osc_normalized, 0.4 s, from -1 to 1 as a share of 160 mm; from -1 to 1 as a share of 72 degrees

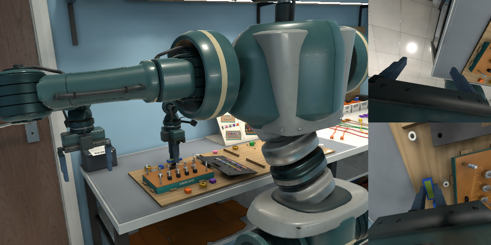R 512 62 38, 0 0 -100, -100 -1 0, 21. L 361 407 123, 0 -1 -100, 0 -100 1, 110. Base. Camera -488 539 448, 86 -45 -24, -48 -88 -6

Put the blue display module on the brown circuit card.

[-0.183, 0.111, 0.202, 0.000, 0.000, 0.000, 0.99, 0.000, 0.000, 0.000, 0.000, 0.000, 0.000, -1.00, 0.000, 0.000, 0.000]
